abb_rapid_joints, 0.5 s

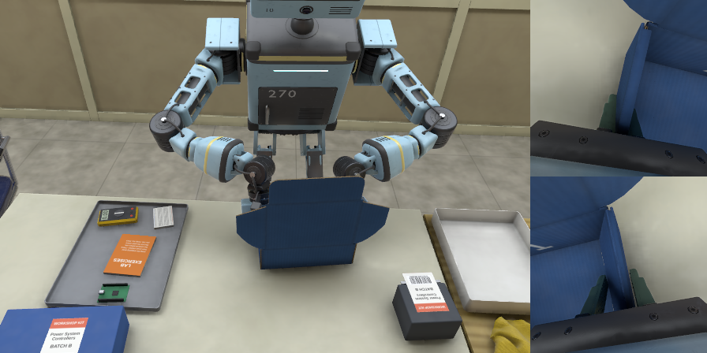R joints 93 31 -82 96 52 -76 62, 573 -120 38, 34 6 -94, 8 -100 -3, 36. L joints 99 29 -92 96 55 -76 77, 555 119 22, 32 2 -95, 8 -100 0, 9. Torso joints 401. Base. Camera 1419 -144 934, -78 2 -62, 2 100 1
T_ROB_R: MoveAbsJ [93.4,30.6,-81.8,95.8,52.3,-76.2,62.1], vmax, fine, tool0;
T_ROB_R: g_MoveTo 36.1;
T_ROB_L: MoveAbsJ [98.9,28.9,-91.9,96.3,54.6,-76.2,77.0], vmax, fine, tool0;
T_ROB_L: g_MoveTo 9.0;
Set_torso [400.5];
Set_base [0.0,0.0,0.0];

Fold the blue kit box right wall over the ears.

T_ROB_R: MoveAbsJ [93.3,31.2,-82.2,95.7,51.5,-77.0,61.9], vmax, fine, tool0;
T_ROB_R: g_MoveTo 36.0;
T_ROB_L: MoveAbsJ [98.3,28.9,-92.6,96.8,52.2,-75.6,78.1], vmax, fine, tool0;
T_ROB_L: g_MoveTo 0.3;
Set_base [0.0,0.1,0.0];
